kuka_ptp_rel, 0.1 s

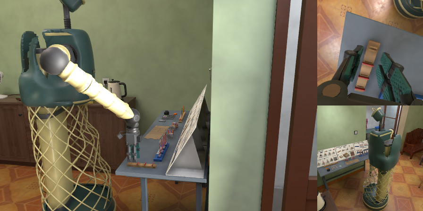R joints 103 72 35 114 74 50 -125, 525 -473 54, -1 1 -100, 16 99 1, 40. Torso joints 802. Base. Camera 745 -1822 675, -5 97 -24, 100 5 -2

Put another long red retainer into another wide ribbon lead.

PTP_REL {A1 -0.38, A2 -0.30, A3 -0.06, A4 -0.26, A5 -0.11, A6 -0.42, A7 0.17}
